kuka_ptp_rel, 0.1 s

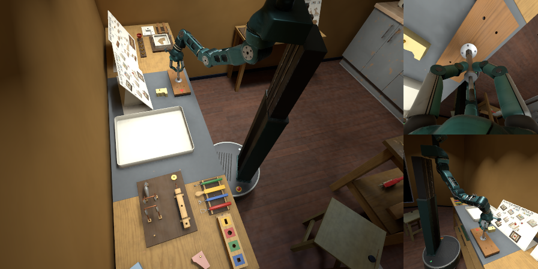R joints 45 48 51 35 -91 105, 507 -351 929, -6 -3 -100, -83 -55 7, 9, tips 0 -14 151, 10 6 152, -11 7 151. Torso joints 729. Base. Camera 242 840 1863, 2 -58 -82, -99 -13 6

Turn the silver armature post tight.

PTP_REL {A1 -0.50, A2 -2.71, A3 5.08, A4 -4.09, A5 4.64, A6 11.56}
GRIP(11.5)
